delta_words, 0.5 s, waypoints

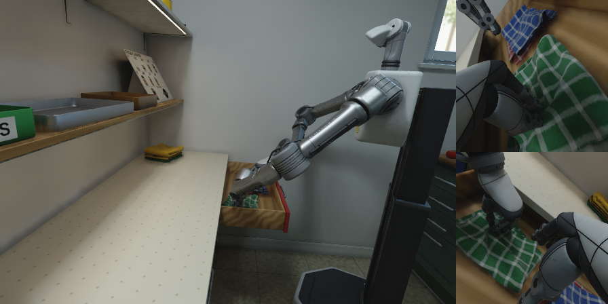R 213 502 1285, -6 100 0, -100 -6 1, 104, tips 9 -10 133, 25 113 135, 7 113 135, -11 113 132. L 94 605 1193, -18 98 7, -10 5 -99, 0, tips 16 -38 135, 26 -53 135, 7 -55 136, -11 -52 132. Base. Camera 1313, 2 26 97, 100 -7 0

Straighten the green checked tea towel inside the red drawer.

Rt500500500i500500500m500500500r500500500 L left 15 up 2 away 2 cw 1 tipleft 1t502484495i498507497m500506497r500500500 B500500500
